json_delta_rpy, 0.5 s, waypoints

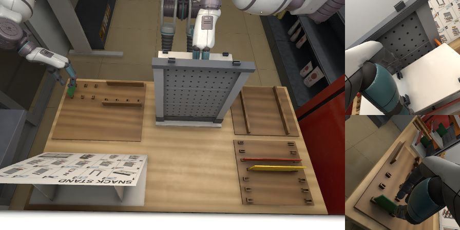R 569 -534 947, 26 3 -96, -1 100 3, 15, tips 22 40 153, 30 76 155, 6 76 155. L 601 22 1138, 3 1 -100, -100 0 -3, 119, tips 21 12 152, 30 -128 154, 6 -128 155. Base. Camera 1081 -80 1639, -46 3 -89, -1 100 4

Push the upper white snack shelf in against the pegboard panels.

{"right": {"position": {"x": -0.3, "y": 0.1, "z": 0.4}, "thumb": {"thumb_x": -0.1, "thumb_y": 0.1, "thumb_z": 0.0}, "index": {"index_x": 0.0, "index_y": -0.1, "index_z": 0.0}, "middle": {"middle_x": 0.0, "middle_y": -0.1, "middle_z": 0.0}}, "left": {"position": {"x": -3.7, "y": 1.5, "z": 23.3}, "rotation": {"roll": -0.5, "pitch": -20.1, "yaw": 0.1}, "thumb": {"thumb_x": -0.1, "thumb_y": 0.4, "thumb_z": 0.3}, "index": {"index_x": -0.1, "index_y": 0.0, "index_z": 0.3}, "middle": {"middle_x": 0.0, "middle_y": 0.0, "middle_z": 0.1}}, "base": {"forward": 0.0, "left": 0.1, "turn_left": 0.0}}
